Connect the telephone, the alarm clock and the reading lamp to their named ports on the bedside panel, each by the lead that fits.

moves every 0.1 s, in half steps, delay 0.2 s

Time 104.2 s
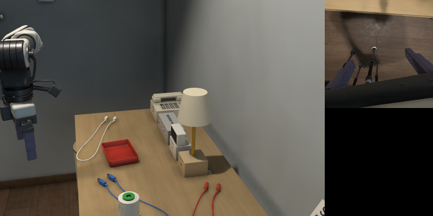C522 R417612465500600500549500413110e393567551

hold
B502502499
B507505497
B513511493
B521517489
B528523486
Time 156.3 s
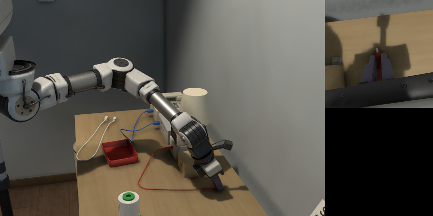C522 R548680526541590515535500406012e464600578

R500514500
hold
hold
R500510500501500502494
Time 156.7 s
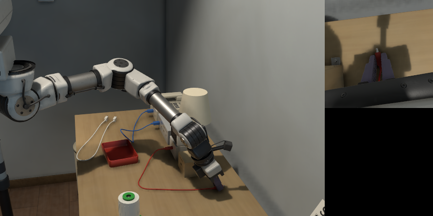C522 R548681526541590515535500406012e464600578

R500510500501500502494
R500510500500500500494
hold
hold
hold
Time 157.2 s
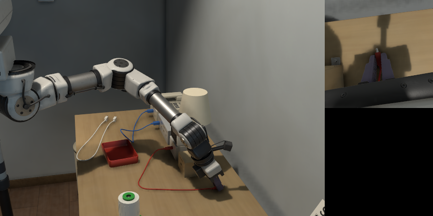C522 R548681526541590516535500406012e464600578

R497504499
R491494496
R476474490e491486509
R457448485e485472515
R431442483500502500500e473462526
R406454483e466464533
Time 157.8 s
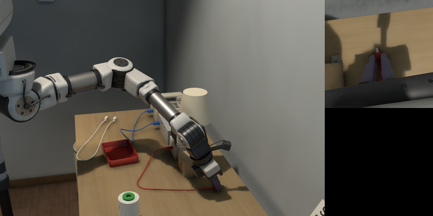C522 R546679525541590515535500406011e463599578

R389470488498504501500
R382478494499504503500
R385480511501504502500
R393478534501504502500
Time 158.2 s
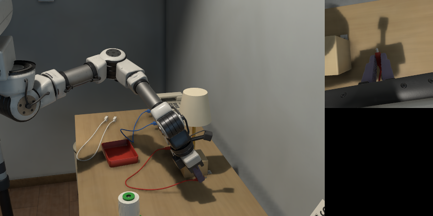C522 R529669521542590515534500406011e456592585

R410476564498504501500
R430478589498504501500e382476568
R446480605
R454482610500504500500
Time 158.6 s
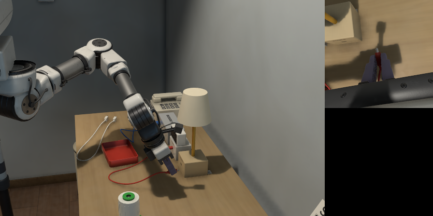C522 R509666526542590514531500405011e442585595

R460484614500504500500
R468490616500504500500
R474498619501504502500
R479504619e397498511
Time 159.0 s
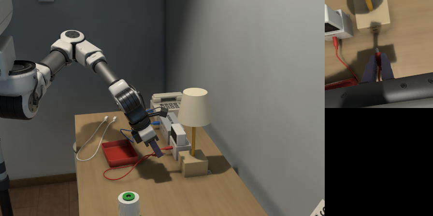C522 R497661549543590512528500404011e415581605

R486512620500504500500
R496522617
R506532611502504499500
R515540597
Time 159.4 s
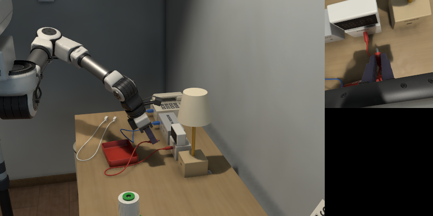C522 R493662573542590511525500403011e394579608

R518538574502502499500
R514528550500502500500
R508516527
R504506511
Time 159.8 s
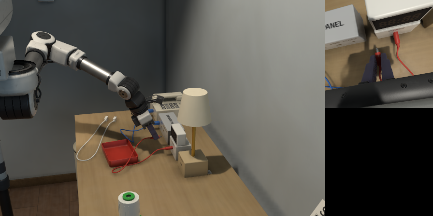C522 R496669592543590511523500403011e389584609

hold
hold
hold
hold
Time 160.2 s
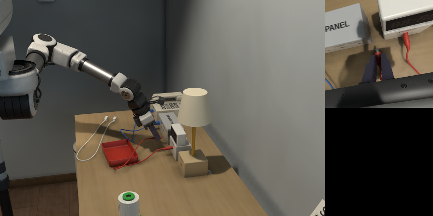C522 R497671596543590510523500403011e390585609

R498500513
R498502529
R499506544
R501510547
R506512540
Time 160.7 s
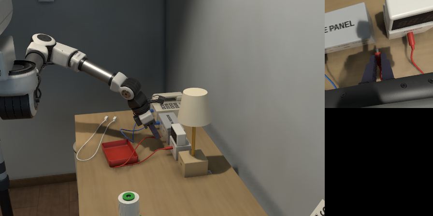C522 R496671598543590510523500403011e389585609

R509514525
R509510511
R504506503
hold
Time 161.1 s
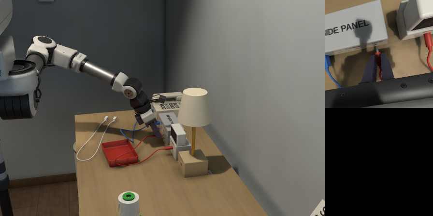C522 R498674606543590510523500403011e389587609

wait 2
R503498501
R505498502
R508500502501500497500
R511500503
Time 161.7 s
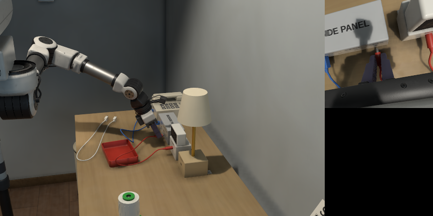C522 R498674606543590510523500403011e390588610

R513500502
R513500502
R515500503501500497500
R516498505
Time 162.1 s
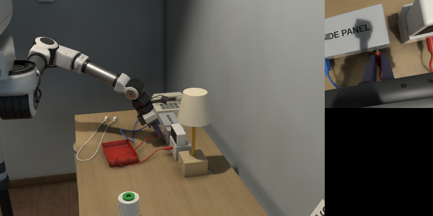C522 R500674607543589510523500403011e391589610

R518498504
R521500505502500495500
hold
hold
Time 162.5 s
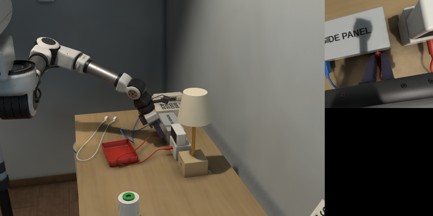C522 R501674607543589510523500403011e392589610

hold
R503498501
R497498499
R495498498
hold
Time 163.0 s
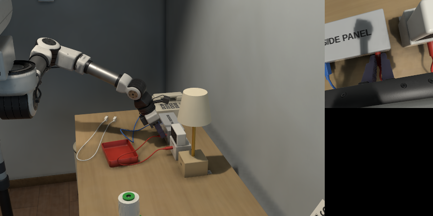C522 R502674607544589511523500403011e392589610

hold
R497498499500500500510
hold
R497498499
hold
R497498499
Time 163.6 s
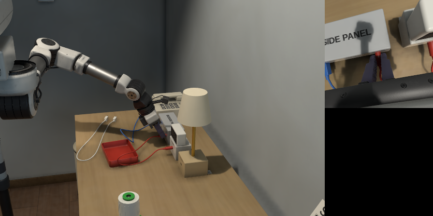C522 R502674607546588511523500403011e392589610

hold
hold
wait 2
R495488498
R486474496498500501515
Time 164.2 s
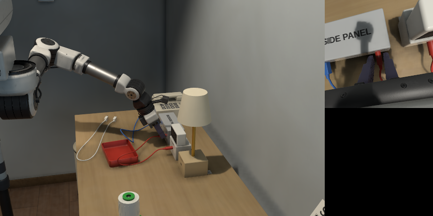C522 R501674607546588511523500403021e391589610

R469454494499494503500e467470493
R452440497499484503500
R431444520497466506500
R416458551495452507500
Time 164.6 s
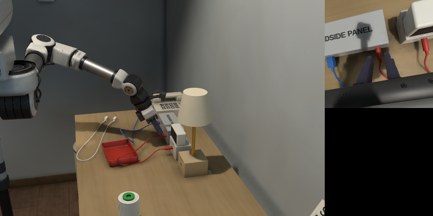C522 R497668606545589512525500403032e388586609

R411478583493444508500
R413492603492444507500
R415500611492446507500
R413502612493446508500
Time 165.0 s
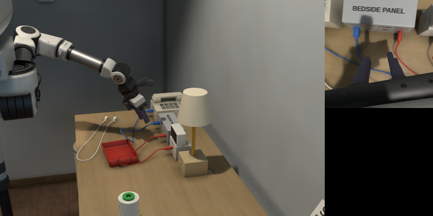C522 R483660615536591521551499414036e377577605

R413500612493446508500
R415500611493446508500
R416504608492446507500
R421510601492446507500
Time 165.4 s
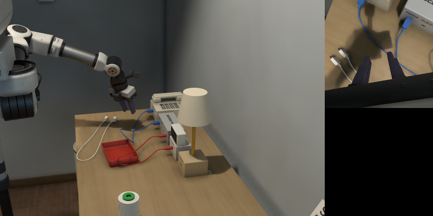C522 R464660640521594527582498443036e369576603

R435528581494452506500
R456546556496462505500
R473548533496474502500
R486532519498484501500
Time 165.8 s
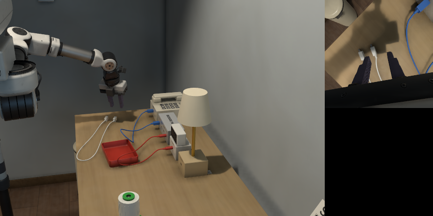C522 R449664659508596527597499475036e368578604

R493514508498492501500
hold
hold
hold
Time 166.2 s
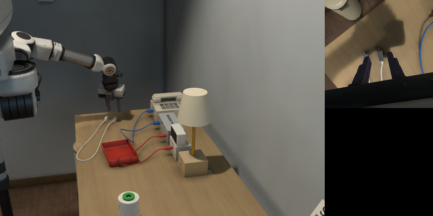C522 R446670662504597526599500485036e370582605

hold
R502502499504500507482
R504506498507502517500
R507510496513502532500
R509514495519504542500
R511516494522504547500
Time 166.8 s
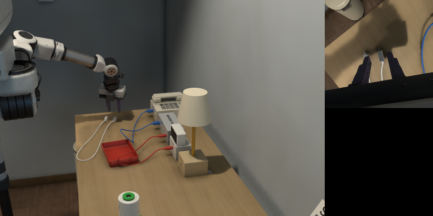C522 R447670662499596527599505485036e373581606

R511516494519504547500e590514510
R507518496513502532500e556532510
R504522498e521536509
R498516501
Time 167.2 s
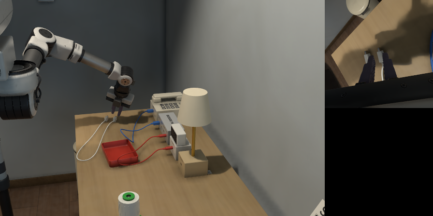C522 R448673661475589538593532485018e391580608

hold
hold
hold
hold
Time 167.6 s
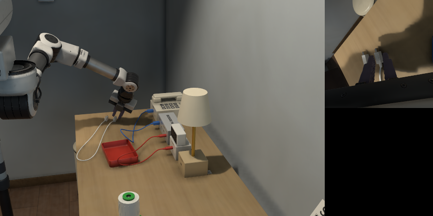C522 R449677661467585542590542486018e393585609

hold
R500504500
R500510500
R500512500
R500512500
R500512500
R500512500
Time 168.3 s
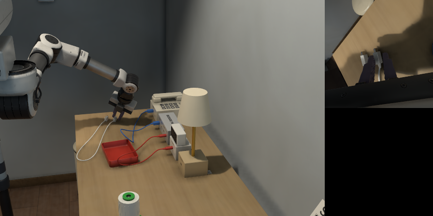C522 R449678661467585542590542486018e393586609

R500500500
hold
hold
R500500500500500500500
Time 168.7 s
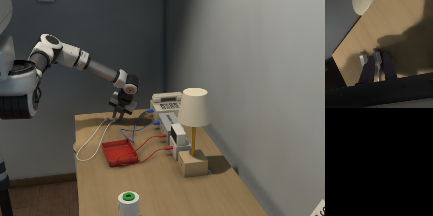C522 R449679661467584542590542486018e394586609

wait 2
R498504501
R496506500
R491506500
R488506502
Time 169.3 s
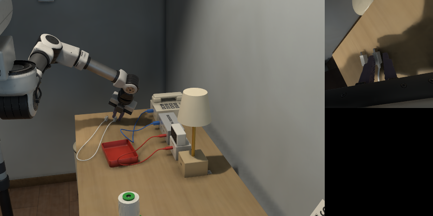C522 R449679661467585542590542486018e394586609

R486508503
R488510502
R489510501
R494510501499500498496
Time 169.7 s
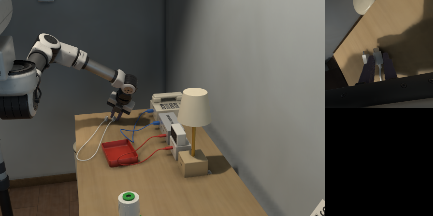C522 R446679661466584542589543486019e392586609

R494506501500500496500
R496508500498500492500
R497510499496500480500
R498512501494500469500
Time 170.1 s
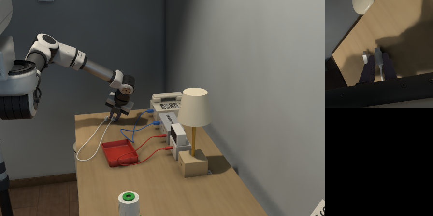C522 R445680661468585542590540486016e391586609

R498514501493500458500
R500514500492500456500
R499516498492500461500
R500516500495500471500
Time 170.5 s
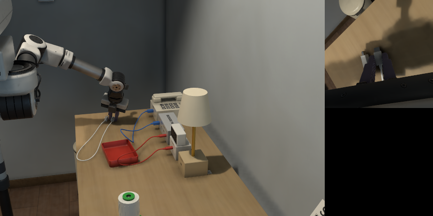C522 R445680661489592539597518485016e379586608

R500516500496500484500
R502514499497500495500
hold
hold
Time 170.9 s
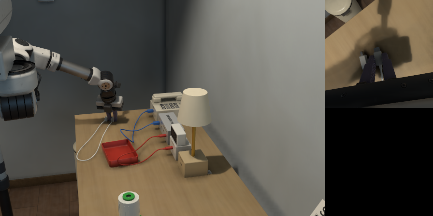C522 R445681662506593536599500485016e367589606

R502512499500500500492
R502512499500500500492
R502512499498500501492
hold
hold
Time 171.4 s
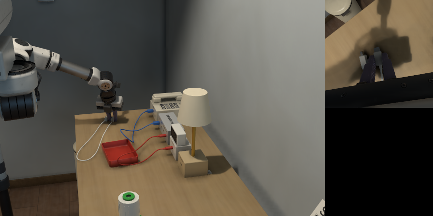C522 R445681662506593536599500485016e367589606

hold
R499506498
R499494498498502501500
R501464497498504501500
R502426499500506500500
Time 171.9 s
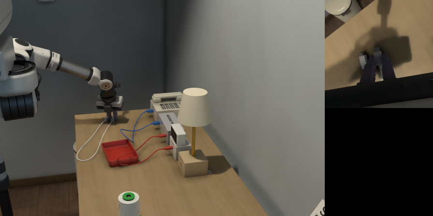C522 R445681662506593536599500485015e367589606

R506402485500510500500e479450482
R513400458500516500500e473444476
R524414427500524500500e473452476
R530430406500528500500e469478481
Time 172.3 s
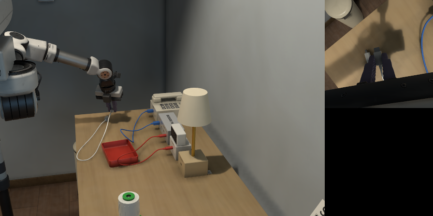C522 R445669660507593535598500481015e365582604

R533444395499530498500e471490484
R535450389497530499500e475506491
R537454388498530501500e485504494
R539460385500530500500e498496496
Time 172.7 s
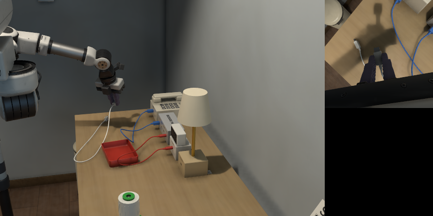C522 R451653640514593534592500461015e359576599

R541474384500530500500
R543488380499530498500
R545500379497530499500
R546504381498530501500
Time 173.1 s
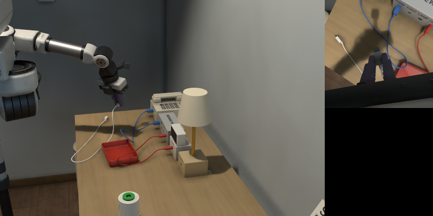C522 R459645617521593531582501443015e358574598

R546506381498530501500e551506522
R545508379500530500500e559538532
R545508379499530498500e568538531
R548508380499530498500e583518525
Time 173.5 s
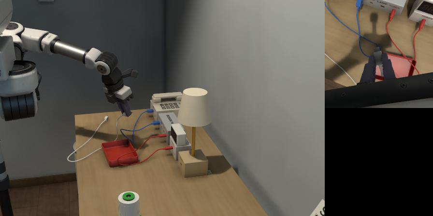C522 R467646596525593526570501429015e366573601

R550514383500532500500e597504519
R553528389500532500500
R559548404500532500500
R567568422500532500500
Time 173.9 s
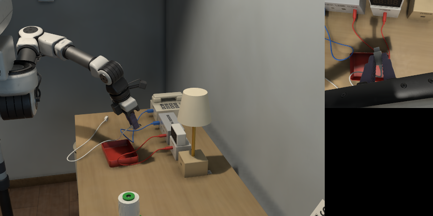C522 R477649570531593519551501414015e382578607

R567578440500530500500
R562578452499528498500
R551564465499522498500
R536546478500514500500
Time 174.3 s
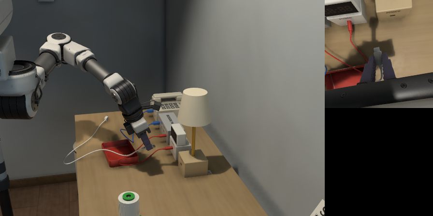C522 R490662555534593512532501405015e405584608

R519526489500508500500
hold
hold
hold
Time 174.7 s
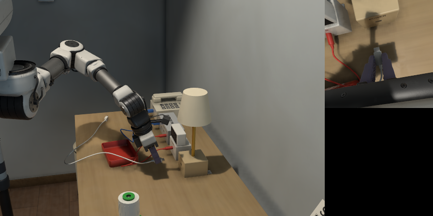C522 R497670551536593509523501403015e416591607

R511500499
R524502498
R542504497
R554504498
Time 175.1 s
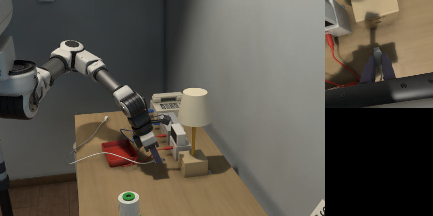C522 R498670550536593509522500403015e416591607

R551508497499500498500
R540514498
R525520500
R516518500
